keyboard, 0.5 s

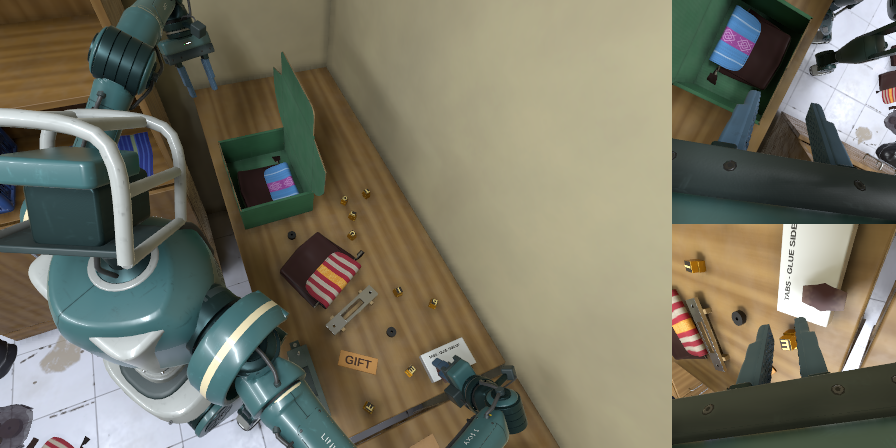R 327 885 160, -22 84 49, 59 51 -62, 22. L -285 611 767, 26 90 -34, -80 0 -61, 46. Base. Camera 965, 7 85 53, 100 -8 0

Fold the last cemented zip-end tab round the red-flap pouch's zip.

R> d35 f29 s32 i1 e13 j11
